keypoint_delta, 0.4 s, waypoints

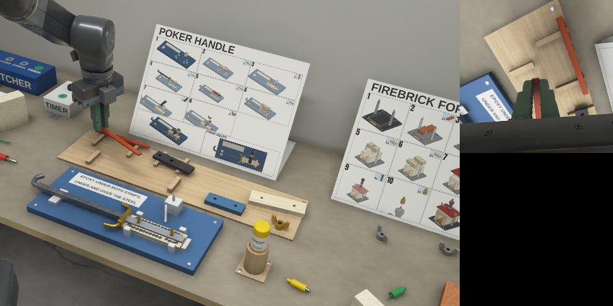R -241 675 1000, 0 100 0, 67 0 74, 9. Base. Camera 772, 6 59 81, 100 -10 0

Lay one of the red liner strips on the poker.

R538499450499500513498500485 B500500500
